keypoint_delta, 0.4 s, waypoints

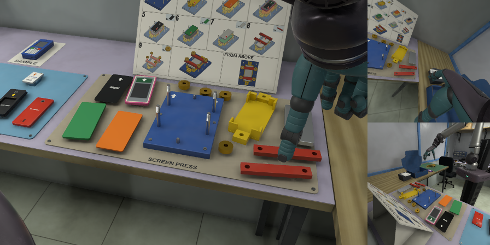R 150 239 300, 0 100 0, 68 0 73, 96, tips 15 -12 123, 23 106 124, 6 106 125, -10 40 71, -22 38 64. Camera 503, 1 62 78, 100 -2 0

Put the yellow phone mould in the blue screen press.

R500512500499500500499500500t500500500i499500500m499500500r500501495l501500496
